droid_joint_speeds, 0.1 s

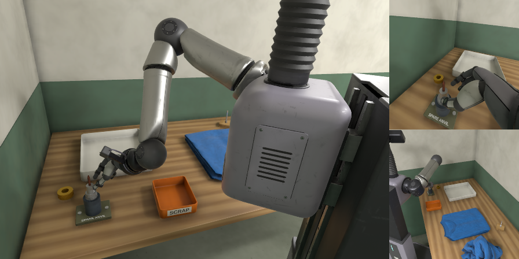R joints 116 10 37 128 36 76 24, 461 -14 110, 53 42 -74, 62 -78 0, 19, tips 13 17 104, 13 61 105, 5 37 62, -8 33 55. Torso joints 812. Base. Camera 68 414 526, 27 -86 -43, -94 -33 7

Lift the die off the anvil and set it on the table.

[-0.12, -0.07, -0.01, -0.17, -0.02, -0.04, 0.00, 0.81, -0.002, 0.012, 0.002, 0.000, 0.000, 0.000, 0.000, 0.000, 0.000, 0.000, 0.000, 0.000, 0.000, 0.000, 0.000, 0.00]
